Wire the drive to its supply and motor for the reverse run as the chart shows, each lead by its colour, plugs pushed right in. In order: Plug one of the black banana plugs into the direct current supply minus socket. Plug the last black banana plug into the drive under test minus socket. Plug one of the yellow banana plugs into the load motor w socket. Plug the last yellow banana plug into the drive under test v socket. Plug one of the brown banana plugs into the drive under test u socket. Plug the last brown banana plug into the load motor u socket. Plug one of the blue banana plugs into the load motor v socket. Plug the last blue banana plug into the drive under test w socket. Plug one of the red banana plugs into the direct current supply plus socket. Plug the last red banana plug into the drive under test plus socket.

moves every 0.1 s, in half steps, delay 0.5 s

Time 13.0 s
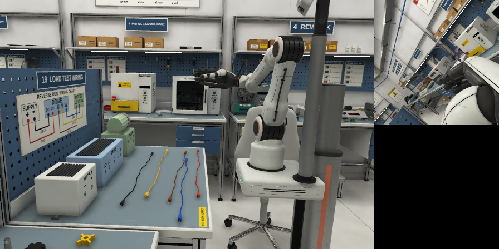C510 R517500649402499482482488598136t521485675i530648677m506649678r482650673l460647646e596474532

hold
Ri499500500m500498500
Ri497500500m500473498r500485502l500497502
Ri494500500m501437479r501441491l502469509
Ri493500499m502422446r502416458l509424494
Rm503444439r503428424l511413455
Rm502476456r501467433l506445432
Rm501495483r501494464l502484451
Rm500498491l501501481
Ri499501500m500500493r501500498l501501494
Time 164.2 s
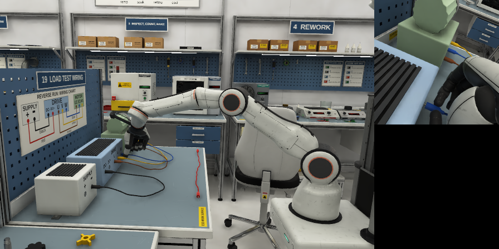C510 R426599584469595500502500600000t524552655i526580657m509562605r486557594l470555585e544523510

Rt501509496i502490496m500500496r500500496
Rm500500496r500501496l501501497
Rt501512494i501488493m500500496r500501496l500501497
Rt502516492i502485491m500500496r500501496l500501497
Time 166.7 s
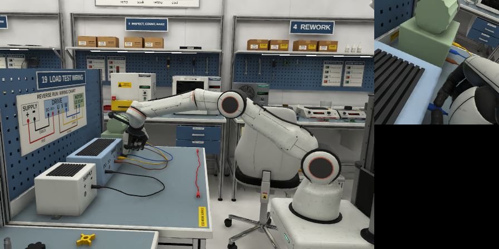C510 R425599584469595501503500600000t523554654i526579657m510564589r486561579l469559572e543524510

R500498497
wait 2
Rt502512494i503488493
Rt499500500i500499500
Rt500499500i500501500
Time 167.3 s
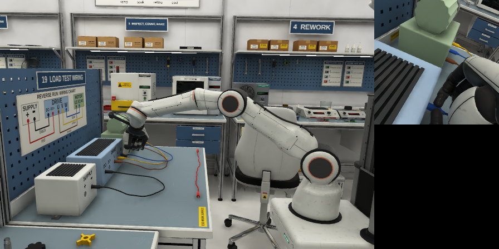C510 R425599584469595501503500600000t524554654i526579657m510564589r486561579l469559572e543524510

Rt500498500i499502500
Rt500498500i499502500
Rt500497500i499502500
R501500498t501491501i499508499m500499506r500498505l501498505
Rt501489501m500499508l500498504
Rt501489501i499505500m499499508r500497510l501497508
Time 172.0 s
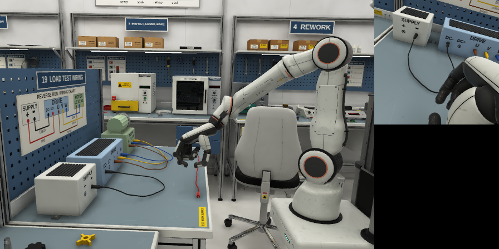C510 R507590514494593465401499515008t524545654i525589657m509561605r486557594l469555585e614481480

R501528498
R500518500500500500500
hold
hold
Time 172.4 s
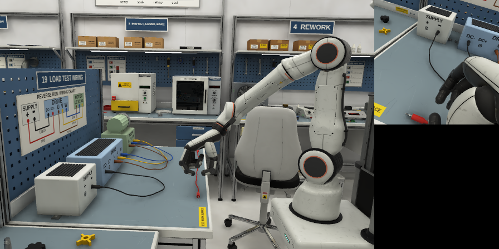C510 R512597509499593463400500503008t524545654i525589657m509561605r486557594l469555585e611481483

hold
hold
hold
R500500500
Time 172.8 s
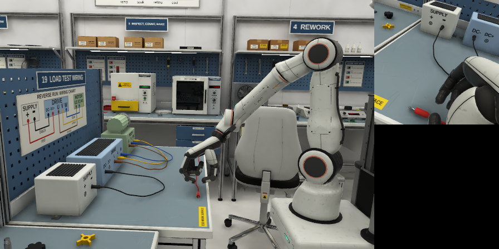C510 R512602509500593462400500502008t524545654i525589657m509561605r486557594l469555585e608481485

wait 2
R501502498
R500518487500502500500
R500534476500504500500
R500538476
R500536482500502500500
R501526490
R501518496
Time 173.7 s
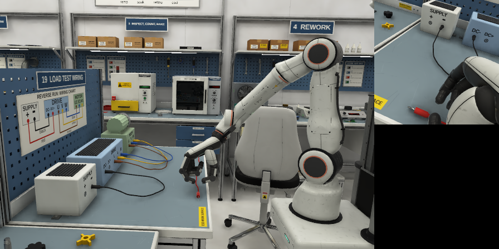C510 R512603508499593462400500502008t524545654i525589657m509561605r486557594l469555585e607481485

R501508498
Rt500499500
Rt500502500i500498500m500500499r500500498l501501499
Rt500504499i500496499m500500496r500500496l501501496
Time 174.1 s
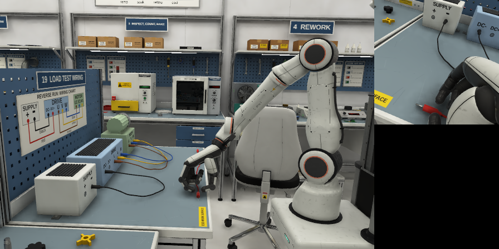C510 R512611504499593462400501504008t524545654i525589657m509561605r486557594l469555585e604482488

Rt500508497i501492497m500500495r500500496
Rt501514494i502486494m500500495r500500496l501500496
Rt502520491i504481490m500500495r500500496l501501496
R500492500t502516494i503485493m500500496r500500496
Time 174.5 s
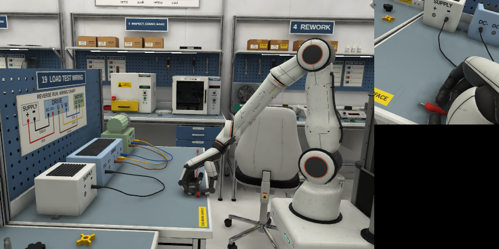C510 R511612504499593462400500504008t525545654i525588656m509561605r486557594l470555585e604482488

R500484500t502513496i502489496m500500496r500501496l500501497
R500476500t501509497i500492497m500500496r500501496l500501497
R500470500t501505497i500494497m500500496r499501496l500501497
R500448500t501505497m500501496r499501496l500501497
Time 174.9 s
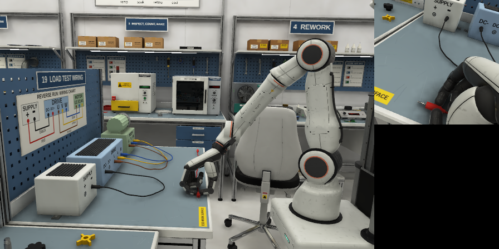C510 R512613503499593462400500504000t525553651i527580653m509561598r486557588l470556580e603482488

R496426499500504500500t501508496i501492496r499501497l500501497
R481424492501514496500t502511495i502490495m500502498r500502498
R465438483501522490500t502513493i502488493r500502498
R456464478500528487500t502515492i503486492
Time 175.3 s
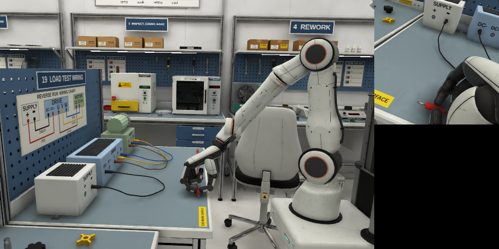C510 R512608504499593462400500504000t525554653i526580655m509561593r486558583l470558575e607481485

R451486477499532489500t503518490i504483490r499502499
R451496477498532490500
R453498478499530492500t503521489i504480489
R456500478499530492500
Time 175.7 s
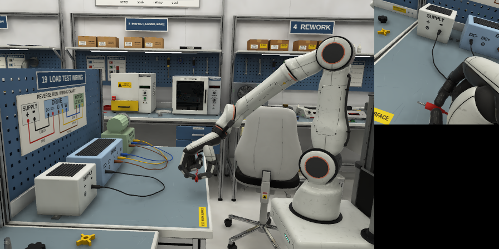C510 R508593502498593463401503514000t525554653i526580655m509563590r486560580l469559573e617481478

R457500479499530492500
R456498481500530494500
R457498479501530496500
R456498478500530497500
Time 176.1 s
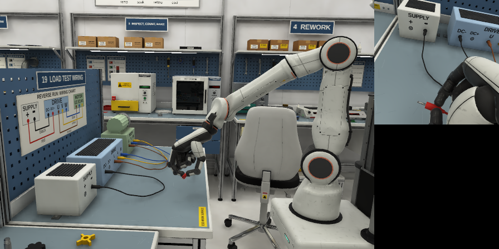C510 R497592496497592462408512536000t525554653i526580655m509563589r485561580l469559572e615481480

R454500477500532497500
R453498478500532497500
R450498475501534498500
R448498474504536501500
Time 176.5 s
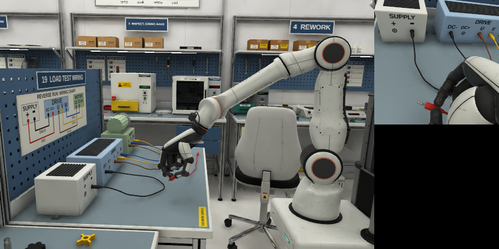C510 R487591492494592462419518556000t525554653i527580655m509563589r485561580l469559572e610481481

R445498472506538502500
R444498470507538504500
R444498470509536505500
R447498470512536505500
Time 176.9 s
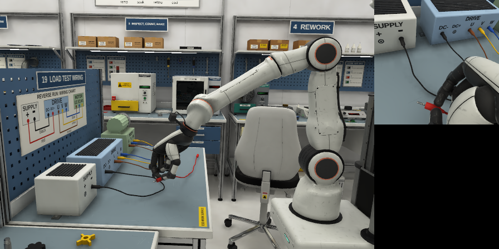C510 R476591486487592463435520573000t525554653i527580655m509563589r485561580l469559572e602482481

R448498471512536505500
R448498471511534502500
R451498474511532502500
R457500476510528501500
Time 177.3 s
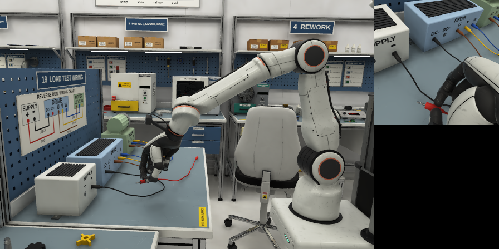C510 R463591480477593473458515589000t525554653i527580655m509563589r485561580l469559572e590484478

R462504480507524501500
R462508483507520501500
R462514486507516501500
R465520491504512501500
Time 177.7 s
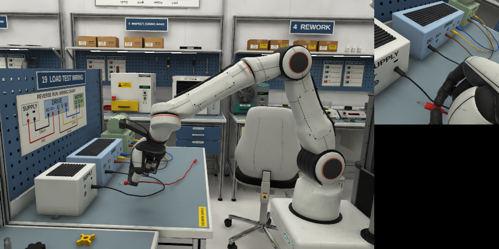C510 R451591475470595488482507598000t525554653i527580655m509563589r485561580l469559572e574490471

R469522497502508501500
R474520499
R479518500
R485516503m500501499
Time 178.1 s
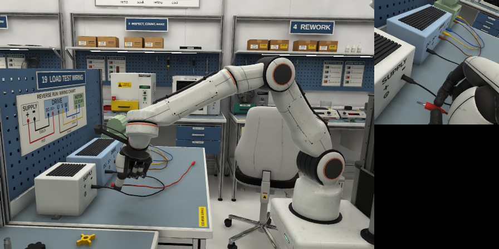C510 R442593471469595499499501600000t525554653i527580655m509563589r485561580l469559572e561499465

R489512501t503517492i503484491r500501499l500501499
R496506502t502513494i502488493m500501497r500501497l500501498
Rt501508496i500491495r500501498
Rm500500499
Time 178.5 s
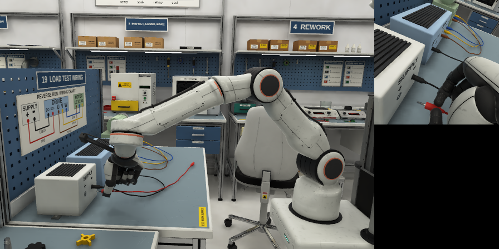C510 R435598470469595501502500600000t525554653i527580655m509563589r485561580l469559572e554506463

Rm500500501r500500501l501500501
R502498501500502500500
hold
hold
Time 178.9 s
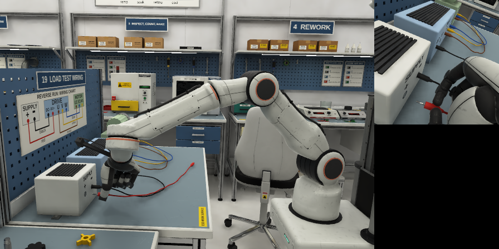C510 R434600470469595501502500600000t525554654i527580656m509565587r486562578l468560571e552507463

hold
hold
R490496502
R477496502500502503500
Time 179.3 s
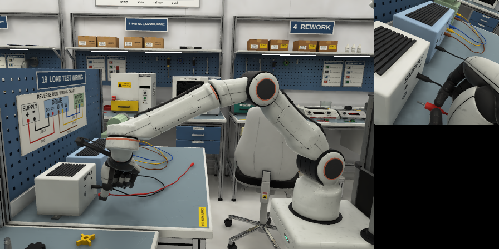C510 R434600470469595501503500600000t525554654i526580655m509565588r486562579l469560572e552508463

R472498502500504503500
R475500502t502512494i502489495m500499501
R483498501t502514493i502487493
R490498502500500503500t503516492i503485492
R494498500t502512494i502489494m500501499
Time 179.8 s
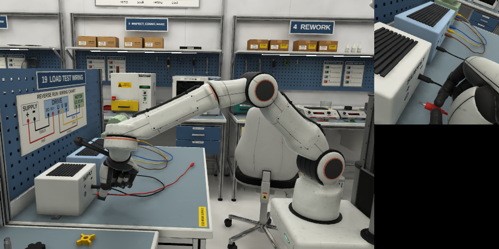C510 R431599470468595501504500600000t525554654i526580655m509565588r486562579l469560572e550510463

R496498502t502509496i502492496
hold
Rm500500501
hold
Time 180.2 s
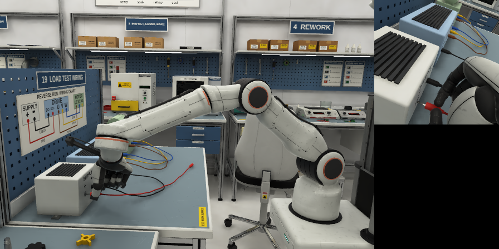C510 R426599470467595502505500600000t525554654i526580656m509564589r486562579l469560572e547513462

Rt502511494i502489494
R500498500t502515492i502486492
R497498500t503517490i503484490
R493498499t503520489i503482489
